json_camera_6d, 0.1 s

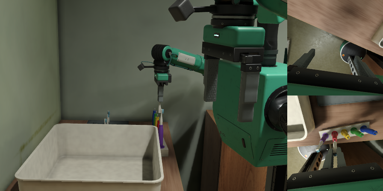R 76 15 1537, -2 97 23, -9 -23 97, 10. L 132 12 543, -2 97 23, -23 -23 95, 110. Base. Camera 606, 2 -97 -23
{"right": {"position": [0.076, 0.015, 1.537], "rotation": [-0.996, 0.000, -0.093, -0.091, -0.233, 0.968], "gripper": 0.010}, "left": {"position": [0.132, 0.012, 0.543], "rotation": [-0.972, 0.033, -0.232, -0.234, -0.228, 0.945], "gripper": 0.110}, "base": [0.000, 0.000, 0.000]}

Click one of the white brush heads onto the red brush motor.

{"right": {"position": [0.076, 0.019, 1.538], "rotation": [-0.997, -0.003, -0.076, -0.073, -0.233, 0.970], "gripper": 0.000}, "left": {"position": [0.132, 0.012, 0.543], "rotation": [-0.972, 0.034, -0.232, -0.233, -0.228, 0.945], "gripper": 0.110}, "base": [0.000, 0.000, 0.000]}
